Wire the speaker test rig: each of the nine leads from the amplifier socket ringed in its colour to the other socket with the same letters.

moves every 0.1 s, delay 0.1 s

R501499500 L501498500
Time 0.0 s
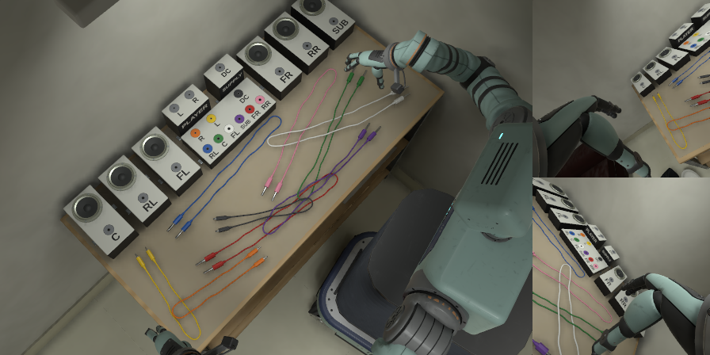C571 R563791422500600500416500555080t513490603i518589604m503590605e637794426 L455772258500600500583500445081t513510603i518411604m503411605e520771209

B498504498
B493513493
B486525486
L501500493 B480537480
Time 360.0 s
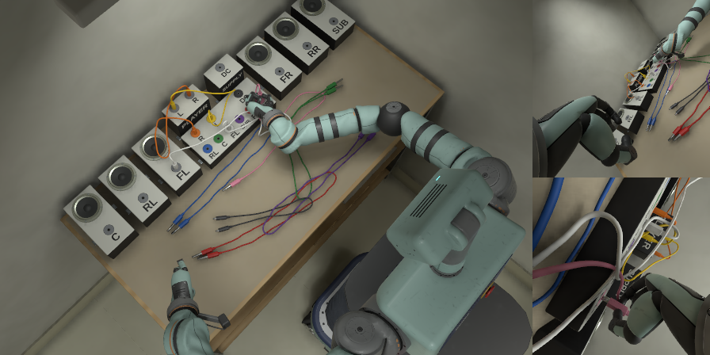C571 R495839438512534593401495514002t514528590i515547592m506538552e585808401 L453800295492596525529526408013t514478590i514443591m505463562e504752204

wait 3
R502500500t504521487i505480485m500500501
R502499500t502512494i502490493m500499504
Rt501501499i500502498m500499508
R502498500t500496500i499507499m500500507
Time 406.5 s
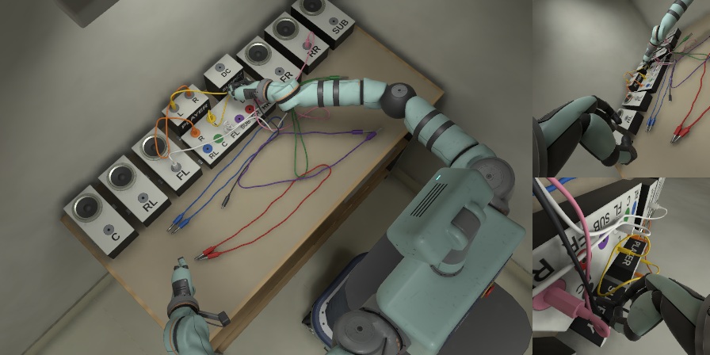C571 R478833443466550580408500460000t515532591i516546592m506538553e585793406 L454801297492597524528525407013t514478590i514443591m505463562e503752204

L506512537496507499500
L507514544496508499500
L509515547496509500500
L509516547496509500500
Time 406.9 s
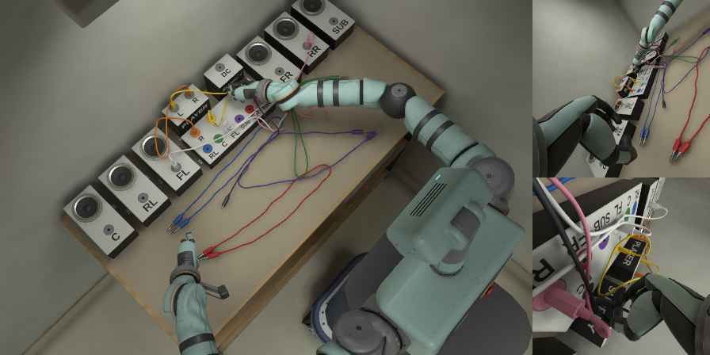C571 R478833443466550580408500460000t515532591i516546592m506538553e585793406 L456807314497598519517520403013t514478590i514443591m505463562e490757214

L509516547496509500500
L509515547496509500500
L509515547496509500500e479516549
L508516547496509501500e483514553
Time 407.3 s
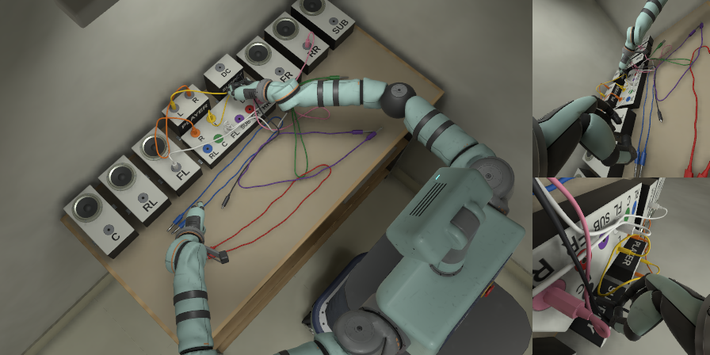C571 R478833443466550580408500460000t515532591i516546592m506538553e585793406 L459815335500599513503513401013t514478590i514443591m505463562e477765233

L508516547496509501500
L509516547496509501500
R502498499 L509515547496509501500
L508515544496508501500
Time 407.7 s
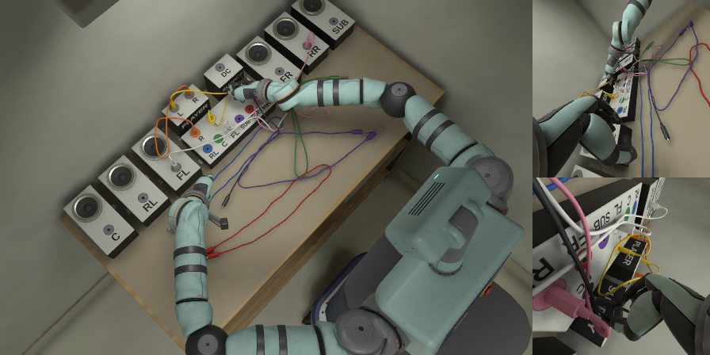C571 R478833443466550580408500460000t515532591i516546592m506538553e585793406 L462824356501600506489506401013t514478590i514443591m505463562e472772256

L508514540497507502500
L506509530498506502500
L504505518499504501500
L502501508
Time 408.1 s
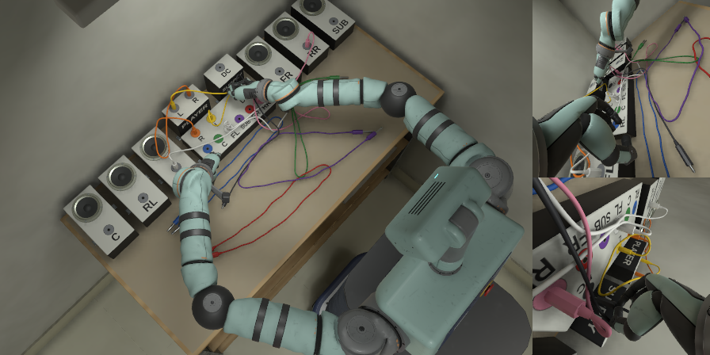C571 R478833443466550579408500460000t515532591i516546592m506538553e585794407 L465829371500600500479500402013t514478590i514443591m505463562e473778276

hold
hold
hold
hold
hold
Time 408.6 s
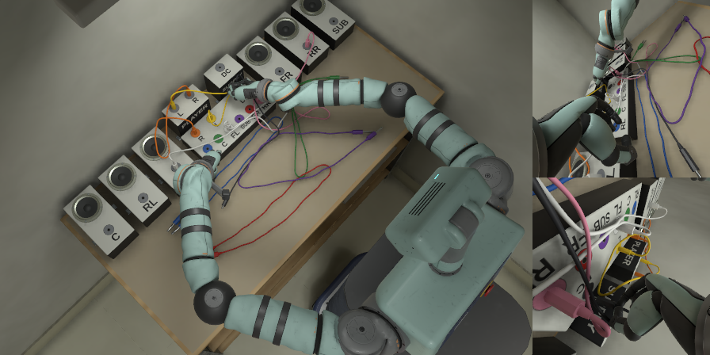C571 R478833443466550580408500460000t515532591i516546592m506538553e585793407 L465830373500600501478501402013t514478590i514443591m505463562e474779279

hold
hold
L501498499
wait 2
R502499498
R502500497
R501501496
R501502495
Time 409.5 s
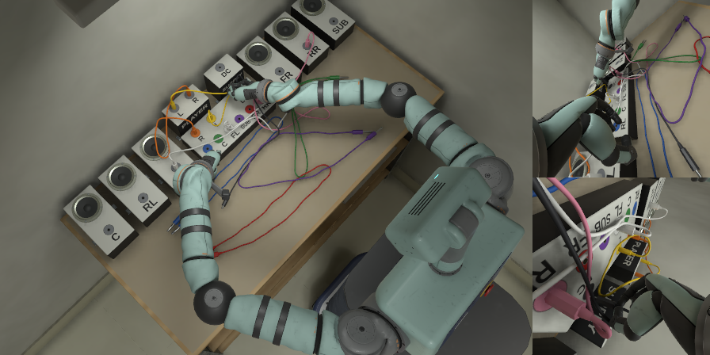C571 R478833443466550580408500460000t515532591i516546592m506538553e585794407 L465830373500600501478501402013t514478590i514443591m505463562e474779279

R501502496
R501501497
hold
hold
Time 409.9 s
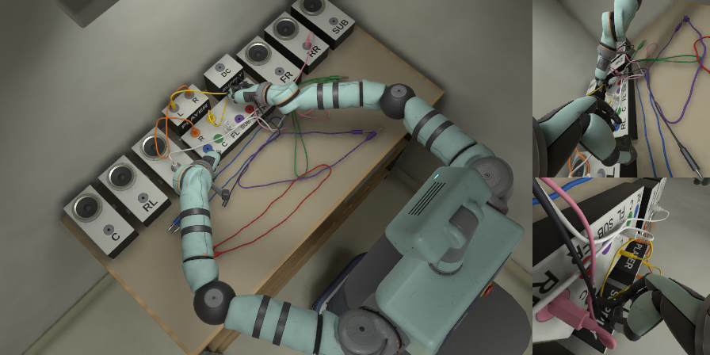C571 R478835441466550580408500460000t515532591i516546592m506538553e585795406 L465830373500600501478501402013t514478590i514443591m505463562e474779279

hold
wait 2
R502499499
R502501499
R502502499
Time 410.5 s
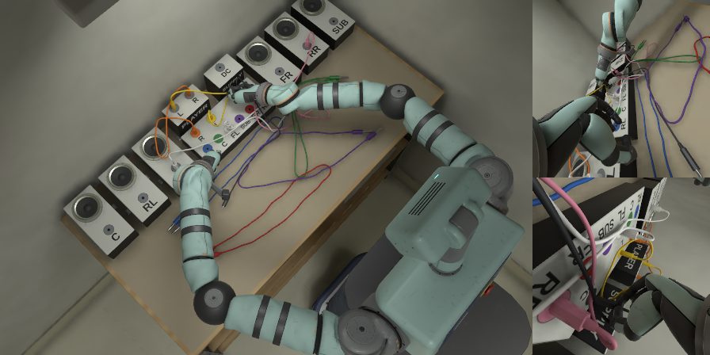C571 R478835441466550580408500460000t515532591i516546592m506538553e585795406 L465830373500600501478501402013t514478590i514443591m505463562e474779279

R502502499
hold
R501501499
hold
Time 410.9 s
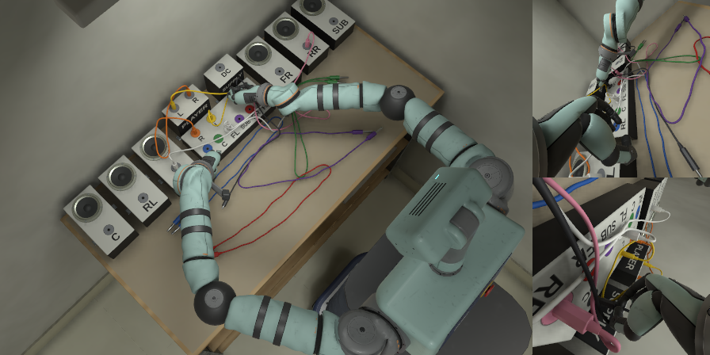C571 R478836441465550580408500460000t515532591i516546592m506538553e585796406 L465830372500600501478501402013t514478590i514443591m505463562e474779279

hold
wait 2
R501500499
hold
hold
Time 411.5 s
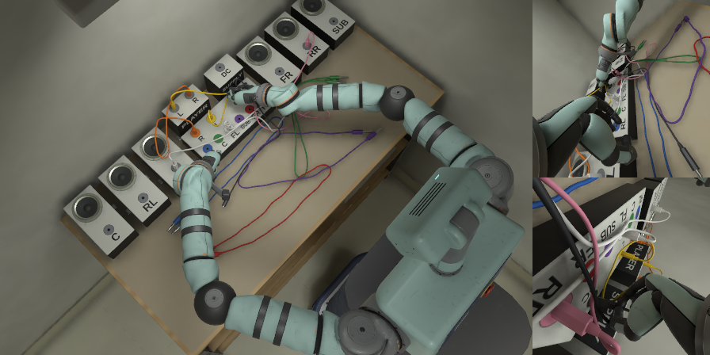C571 R477836441466550580408500460000t514532591i516546592m506538553e584796405 L465830373500600501478501402013t514478590i514443591m505463562e474779279

R502500499
hold
hold
hold
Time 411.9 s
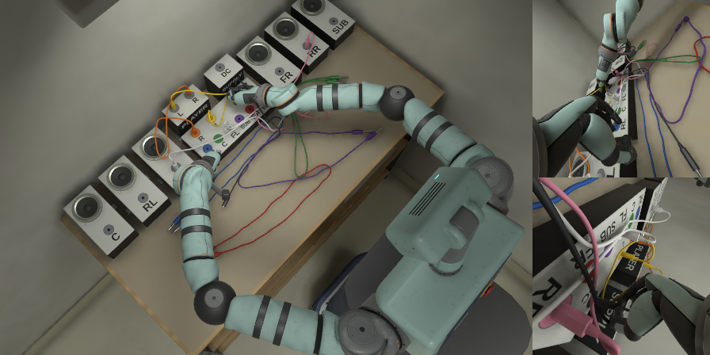C571 R477836441466550580408500460000t514532591i516546592m506538553e584796406 L465830373500600501478501402013t514478590i514443591m505463562e474779279

hold
R502500501
R502500502
R502500502
R503500503
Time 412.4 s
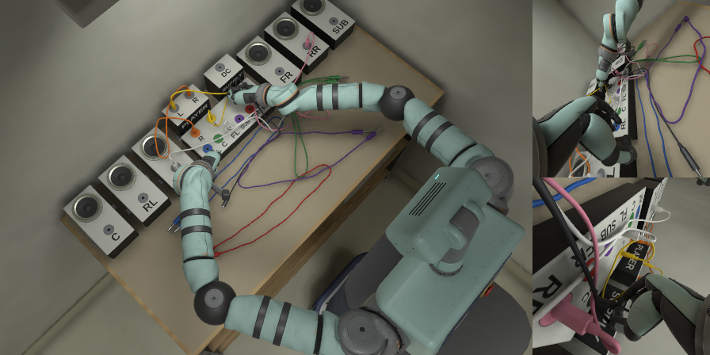C571 R477836441465550579408500460000t514532591i516546592m506538553e584796406 L465830372500600501478501402013t514478590i514443591m505463562e474779279

R503500504
hold
R502501502
hold
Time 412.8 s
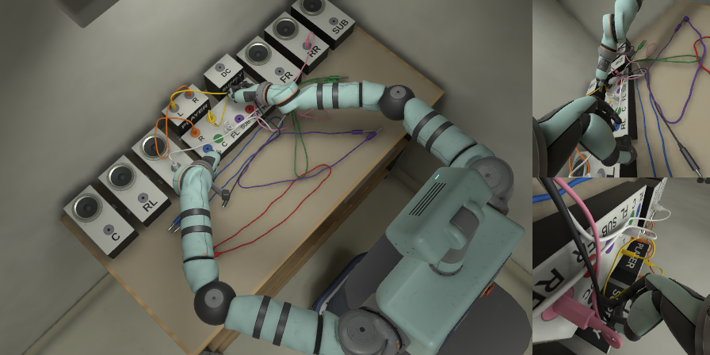C571 R478836442465550579408500460000t514532590i516546592m506538553e584796406 L465830372500600501478501402013t514478590i514443591m505463562e474779279

hold
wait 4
R502499500
R502497499
R502496497
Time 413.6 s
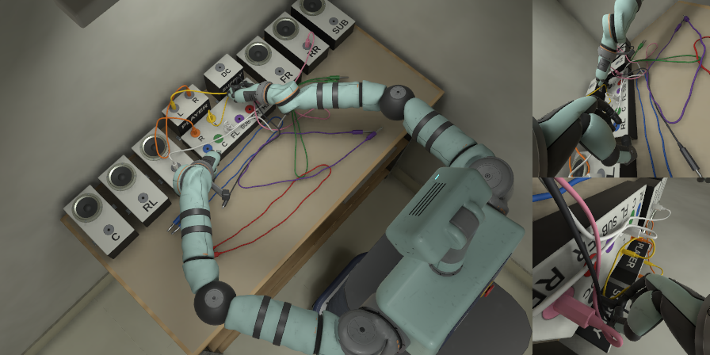C571 R478836442466550579408500460000t515532590i516546592m506538553e584795406 L465830373500600501478501402013t514478590i514443591m505463562e474779279

R501495496t502515491i503485490
R501495495t502510494i503489493
R501496494t501508496i502491495
R502498496
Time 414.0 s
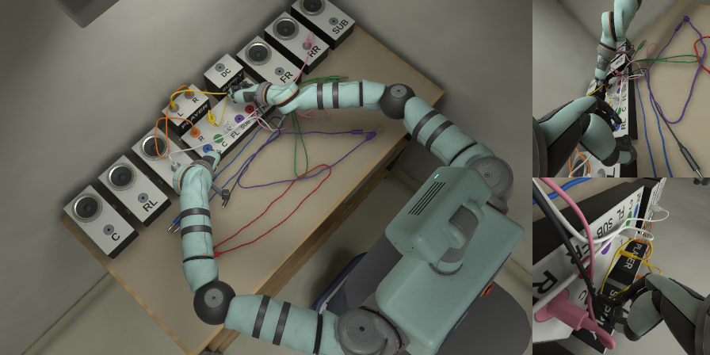C571 R477834441466550579408500460000t515532590i516545592m506538553e585795406 L465830373500600501478501402013t514478590i514443591m505463562e474779279

hold
hold
hold
hold
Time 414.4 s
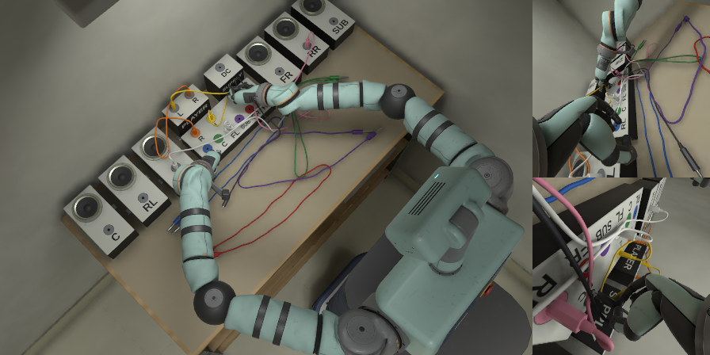C571 R477834441466550580408500460000t515532591i517545592m506538553e585795406 L465830373500600501478501402013t514478590i514443591m505463562e474779279

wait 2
R501498500
R500498501
R500499502
R500499504
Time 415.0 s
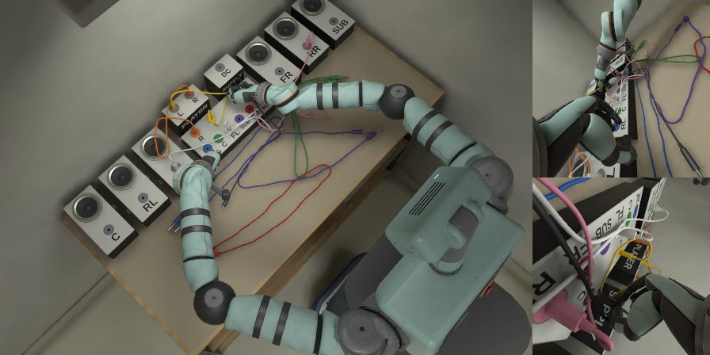C571 R477834441466550580408500460000t515532591i517545592m506538553e585795406 L465830373500600501478501402013t514478590i514443591m505463562e474779279

R500498504
R501498504
R501498503
R501499502
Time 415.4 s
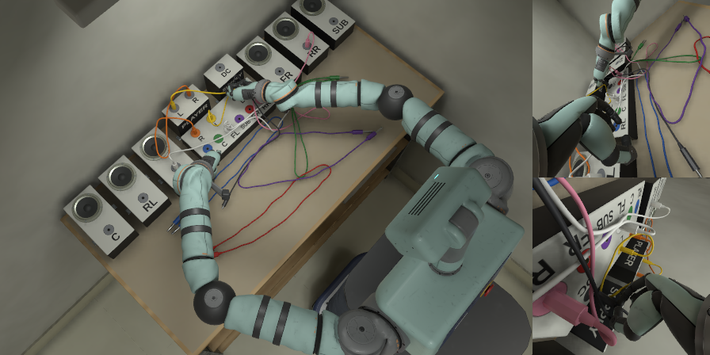C571 R476834444466550580408500460000t515532591i517545592m506538553e583794405 L465830373500600501478501402013t514478590i514443591m505463562e474779279

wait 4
R502498499
hold
hold
R502500499
R502501498
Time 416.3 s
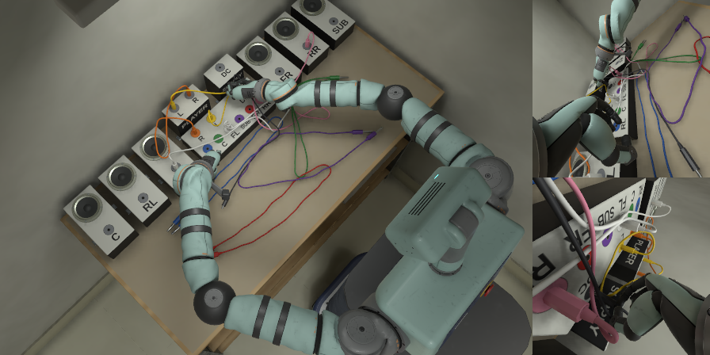C571 R476835444466550580408500460000t515532591i517545592m506538553e583794405 L465830373500600501478501402013t514478590i514443591m505463562e474779279

R501502498
R501502499
R502501499
Rt501509495i501491494
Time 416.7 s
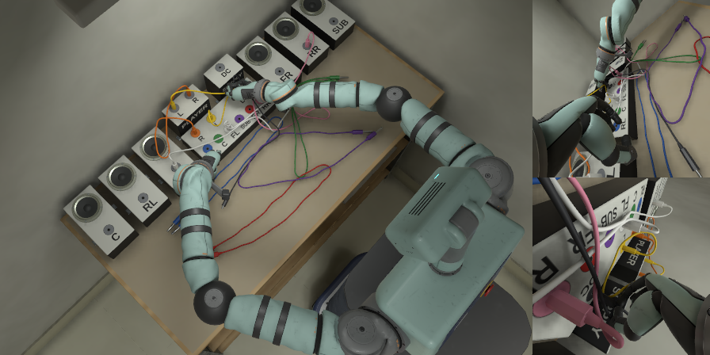C571 R476836444465550579408500460000t514532591i517545592m506538553e582795404 L465830373500600501478501402013t514478590i514443591m505463562e474779279

Rt502511494i501489493
Rt502512493i502488492
Rt503514492i503487491
Rt503515491i503485490
Rt503517489i504484488
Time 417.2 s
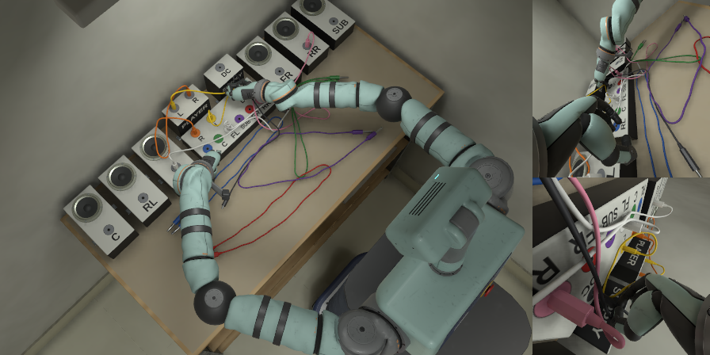C571 R476836444466550579408500460000t514532591i516545592m506538553e582795404 L465830373500600501478501402013t514478590i514443591m505463562e474779279

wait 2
R502498499
hold
R502498500t503515491i503485490
R501498500t502511494i502489493 L501498499
Rt502508496i502492495
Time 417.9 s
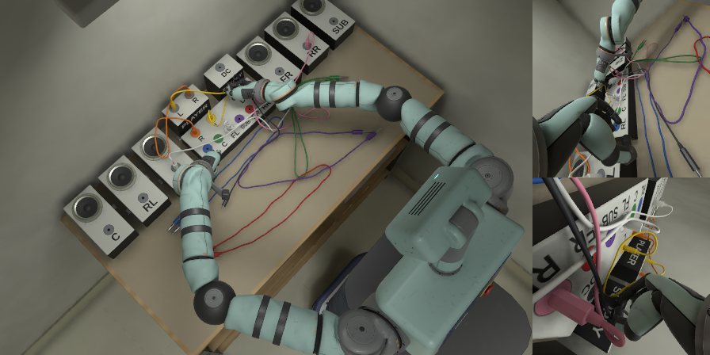C571 R476836444466550579408500460000t514532591i516545592m506538553e582795404 L465830373500600501478501402013t514478590i514443591m505463562e474779279

R502500499
hold
Rt501509495i501491494
Rt501511494i501489493
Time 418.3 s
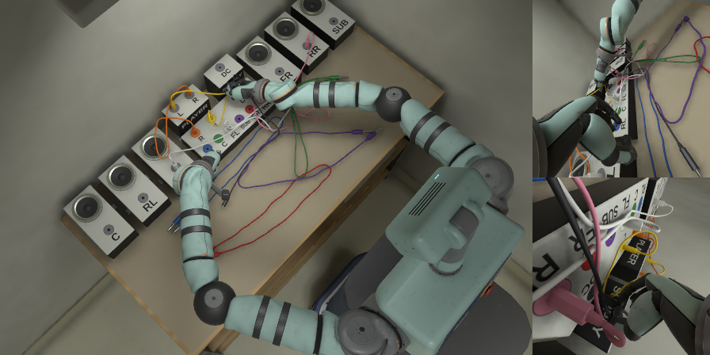C571 R476836445466550580408500460000t515532591i517545592m506538553e582795404 L465830372500600501478501402013t514478590i514443591m505463562e474779279

Rt502512493i502488492
Rt503514492i503487491
Rt503515491i503485490
Rt503517489i504484488
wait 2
R503499497
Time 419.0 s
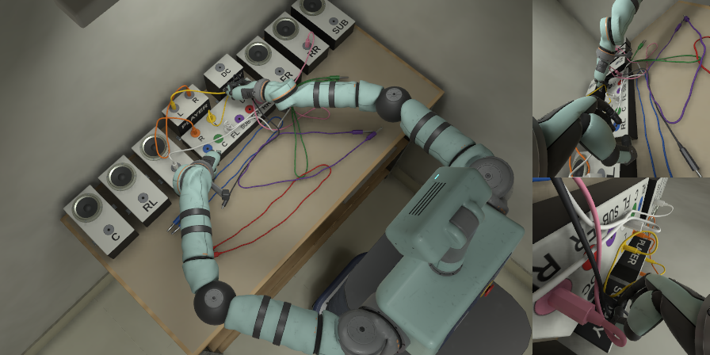C571 R476836445466550580408500460000t514532591i516545592m506538553e582795404 L465830373500600501478501402013t514478590i514443591m505463562e474779279

R504499496
R504499495
R505500494
R505500495
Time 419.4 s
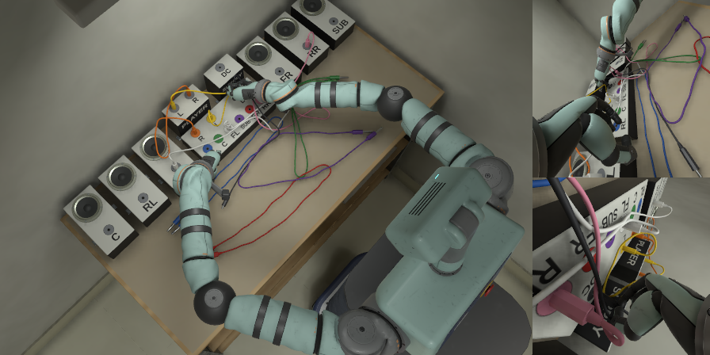C571 R477836444466550580408500460000t514532591i516545592m506538553e583795405 L465830373500600501478501402013t514478590i514443591m505463562e474779279

R504501496
R503501497
hold
hold
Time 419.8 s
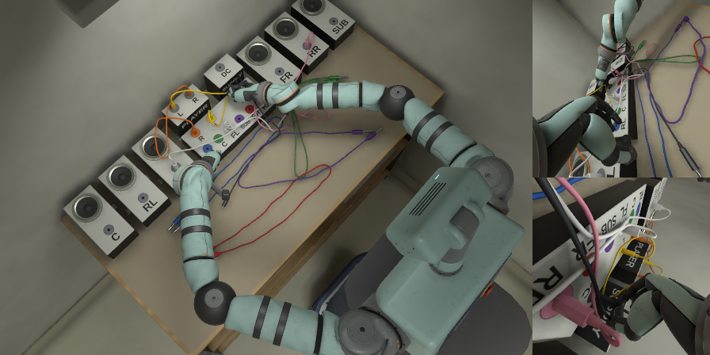C571 R478835442466550580408500460000t514532591i516545592m506538553e584796406 L465830372500600501478501402013t514478590i514443591m505463562e474779279

hold
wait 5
R502501500
R501501502
hold
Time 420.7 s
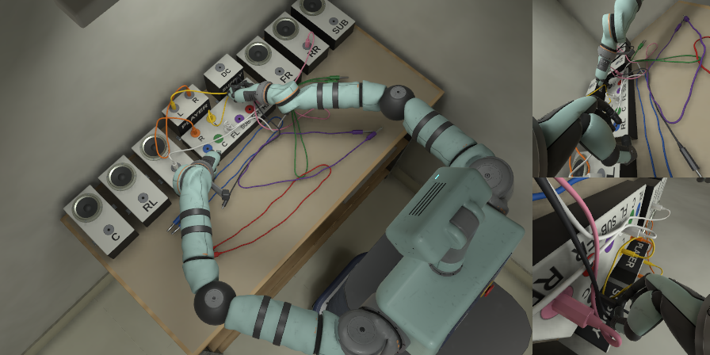C571 R478835443466550580408500460000t514532591i516545592m506538553e584796406 L465830372500600501478501402013t514478590i514443591m505463562e474779279

hold
hold
hold
hold
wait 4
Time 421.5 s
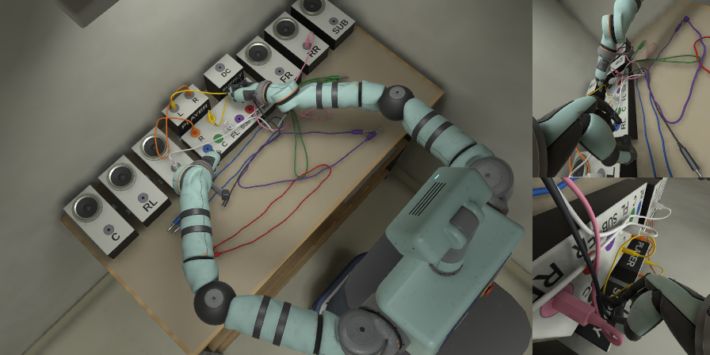C571 R477836443466550580408500460000t514532591i516545592m506538553e584795405 L465830372500600501478501402013t514478590i514443591m505463562e474779279

hold
hold
hold
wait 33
R503501498t503518488i504483487
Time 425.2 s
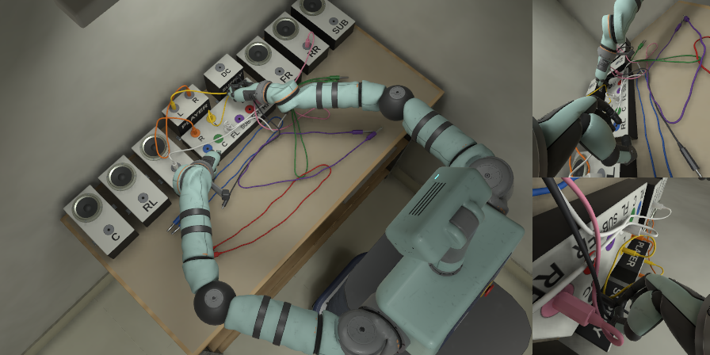C571 R477836443466550580408500460000t514532591i516545592m506538553e584796405 L465830373500600501478501402013t514478590i514443591m505463562e474779279

R503502498t504519487i505482486
R503503498
R502504498
R502505499
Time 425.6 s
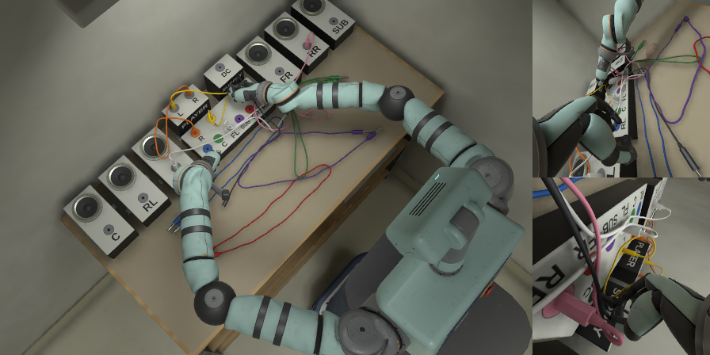C571 R478836443465550580408500460000t514532591i516545592m506538553e584796405 L465830372500600501478501402013t514478590i514443591m505463562e474779279

hold
hold
hold
hold
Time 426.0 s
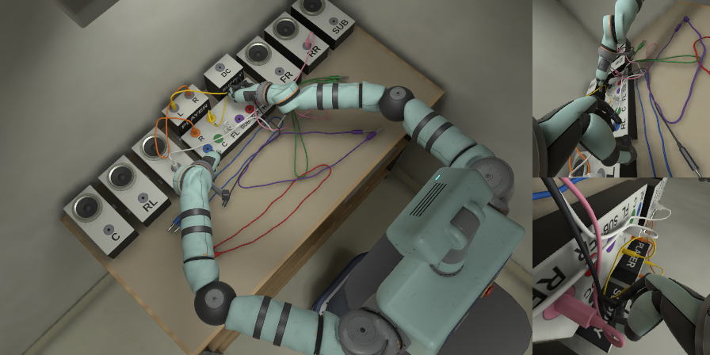C571 R478836443465550580408499460000t513532590i516545592m506538553e584796405 L465830372500600501478501402013t514478590i514443591m505463562e474779279

hold
hold
R503503499t505522484i505479482
R503505498
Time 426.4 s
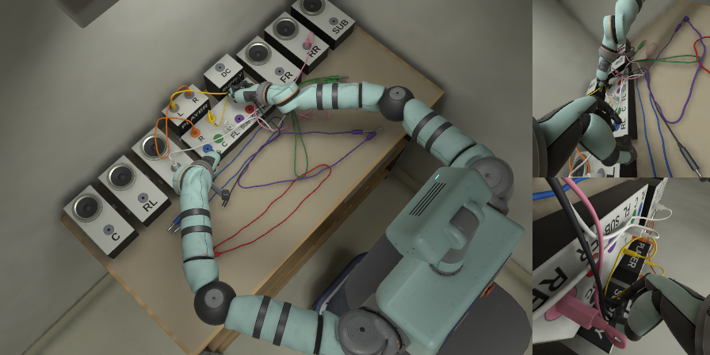C571 R477836443465550580408500460000t513532590i516545592m506538553e584796405 L465830372500600501478501402013t514478590i514443591m505463562e474779279

R503508499t505522483i505478481
R503511499
R503512500i506478481 L501499501499500500500
R502512501 L500500501
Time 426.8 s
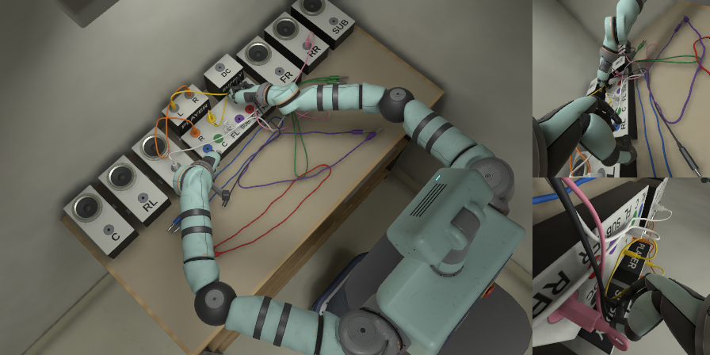C571 R478837442465550580408499460000t513533590i516545592m506538553e584797405 L465829372500600501478501402013t514478590i514443591m505463562e474779279

hold
hold
hold
R502507500
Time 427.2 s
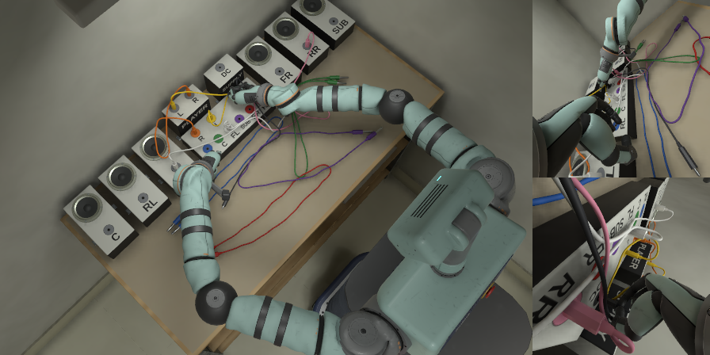C571 R478838442465549580408499460000t513533590i515546592m506538553e584798404 L465830372500600500478500402013t514478590i514443591m505463562e474779280

R502504499500500500500t504515489i504484487m500500502
R502501499t502501499i501499496m500499506
R502499499t501491501i499510499m500500507e499496499
R502498499t502488502i499512500m500500505
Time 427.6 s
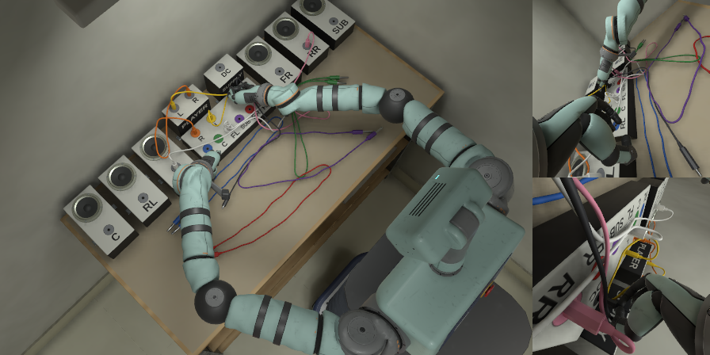C571 R478838442465550580408499460000t513532590i516547591m506537556e584798405 L464830373500600500478500402013t514478590i514443591m505463562e474779280

Rt501487502i498512500
Rt500493500i499505500m500500503
Rt500496499 L502498499
hold
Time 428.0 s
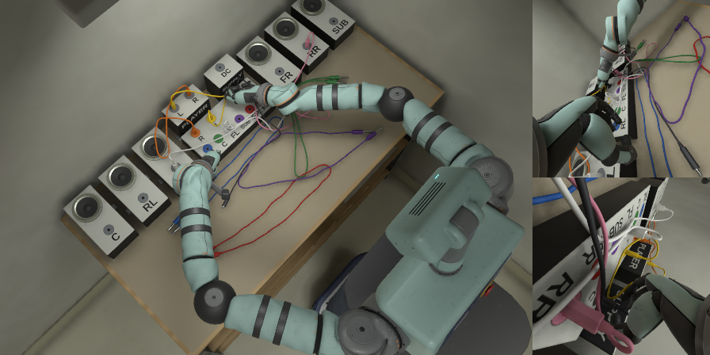C571 R478838442465549580408499460014t514521591i514558591m506537561e584797405 L465830373500600500478500402013t514478590i514443591m505463562e474778279

Ri500499500
L501499500500500501500t500498500i500503500
Rt500501500 L499501505501499504500t501497500i501505500
L497503510502499507500t501497500
L495505516502498510500t500497500i500505500
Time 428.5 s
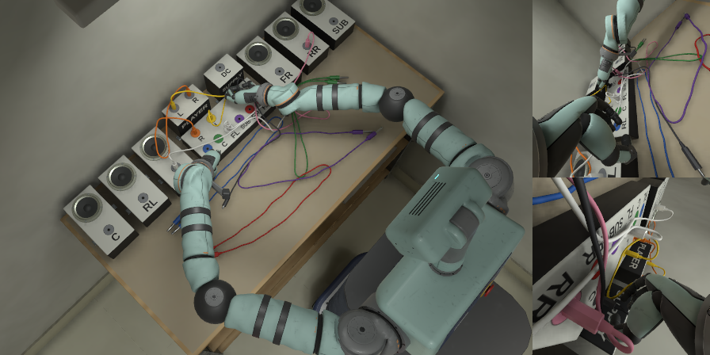C571 R478838442465549580408499460014t514520590i514557591m506537562e584797405 L464830374497600500479500402010t514477590i514445592m505463562e474778280

R502499499t500501500 L494506521503498513500i500505500
L494506523503498515500t500498500i500505500
L494507522503497515500t500498500i501505500
L493507522503497515500t500497500i500505500e510500524
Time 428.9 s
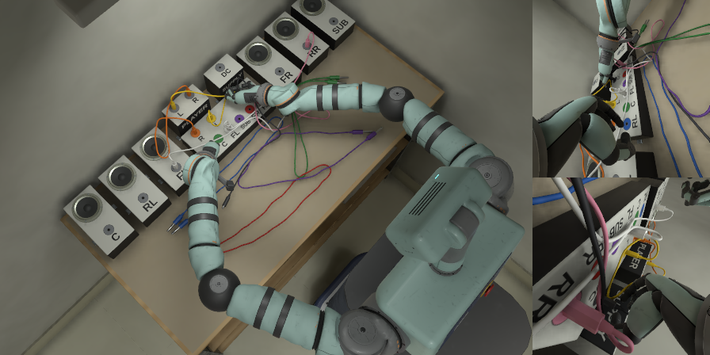C571 R478838442465549580408499460013t514522590i514557591m506537562e585797405 L460833382480598504482500402004t514474591i515450592m505463562e476779287

L493506523503498516500i501505500
L493506522503498515500t500496500i501505500
L493507521503498513500t500496500
L493509519502498509500t500496500
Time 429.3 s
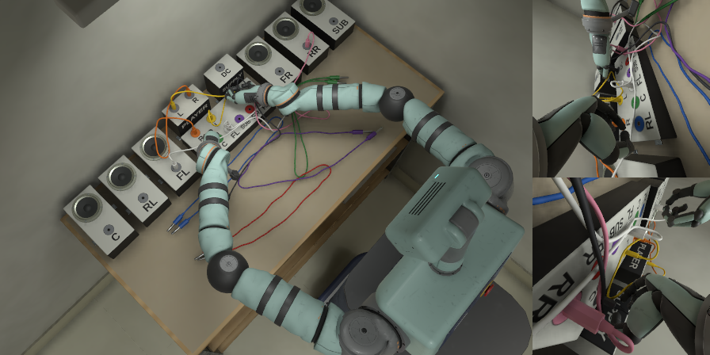C571 R478838442465549580408499460012t514522590i514557591m506537562e585797405 L456837393459591506485500401000t515471591i516456592m505463562e481779296

L494510518501499505500t500496500
L494510516t500495500
Rt500500501 L495510513t500499499i500501499
L498510507500500501500t500498498i500503498m500500499
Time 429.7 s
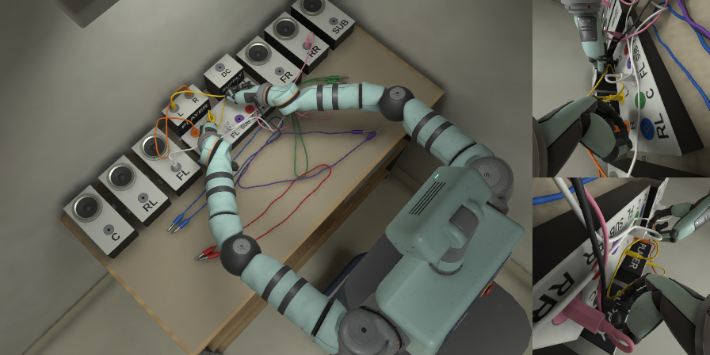C571 R478838443465549580408499460012t514522590i514557591m506537562e585797405 L452841401451587507487500401000t514467591i516457592m505463562e487785306

L501509501i501504497m500500497
L505506496t501496498i501505497
L510503492m500500497
L513500489m500500497
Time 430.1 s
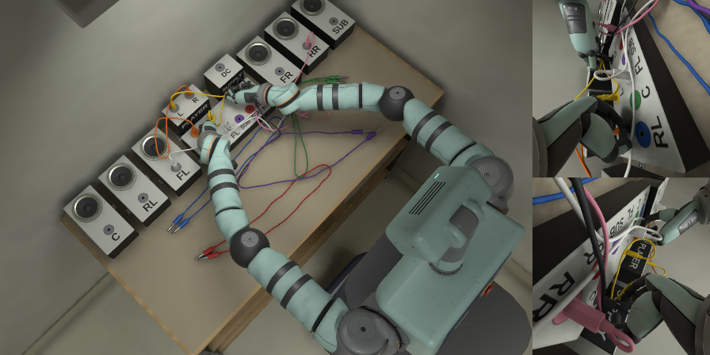C571 R478838443465549580408499460012t514522591i514557591m506537562e585797405 L452846403450587507487500401000t514467590i517458591m505463560e491789309

L515499487
L516499486m500500497
L515499486e493493490
Rt500500499 L515499487m500500497
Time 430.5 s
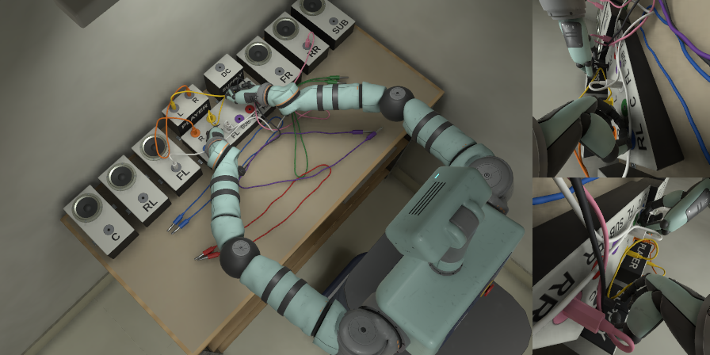C571 R478838443465549580408499460012t514522591i514557591m506537562e585797405 L457846399450586507487500401000t514467590i517459591m505463557e485785303

L515499488
L515499487m500499499
L515499488
L515499488
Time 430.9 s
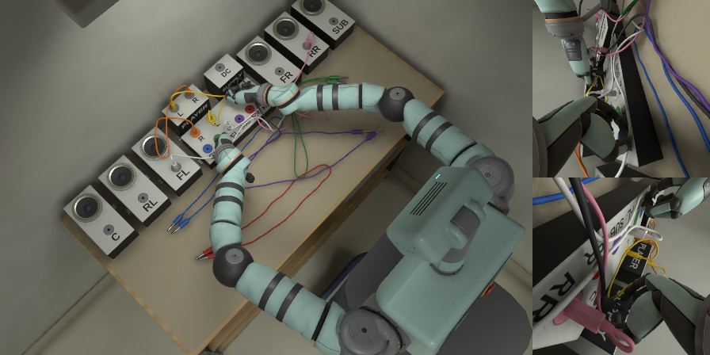C571 R478838443465549580408499460012t514522590i514557591m506537562e584797405 L464846394450586507487500401000t514467590i517459591m505463554e482783298

L515500488
L513502488
L512501487
L509494486
